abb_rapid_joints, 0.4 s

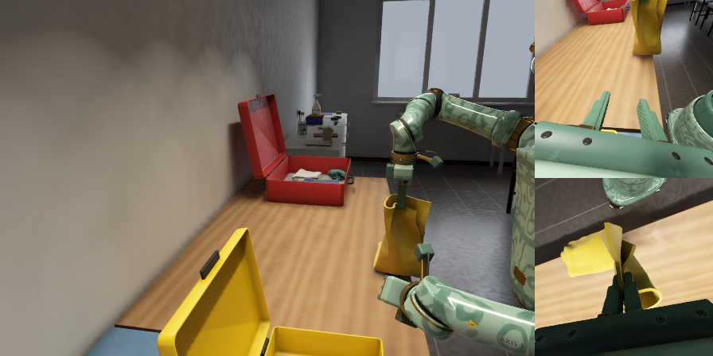R joints 119 48 -111 123 129 -96 110, 399 -201 238, -1 -2 -100, 16 99 -3, 5. L joints 42 63 -49 104 143 -60 100, 452 187 175, 12 -90 -43, -94 4 -33, 43. Torso joints 324. Base. Camera 588 976 621, 16 -95 -26, -99 -16 -1
T_ROB_R: MoveAbsJ [119.3,48.0,-110.9,123.2,129.1,-96.1,109.6], vmax, fine, tool0;
T_ROB_R: g_MoveTo 4.7;
T_ROB_L: MoveAbsJ [41.7,62.7,-48.5,104.1,142.8,-60.2,100.2], vmax, fine, tool0;
T_ROB_L: g_MoveTo 42.8;
Set_torso [323.8];
Set_base [0.0,0.0,0.0];

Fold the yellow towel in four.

T_ROB_R: MoveAbsJ [119.0,46.2,-110.9,121.3,129.5,-96.1,109.9], vmax, fine, tool0;
T_ROB_R: g_MoveTo 2.8;
T_ROB_L: MoveAbsJ [45.6,62.4,-49.5,104.4,140.3,-67.8,98.6], vmax, fine, tool0;
T_ROB_L: g_MoveTo 39.8;
Set_base [0.1,0.1,0.0];
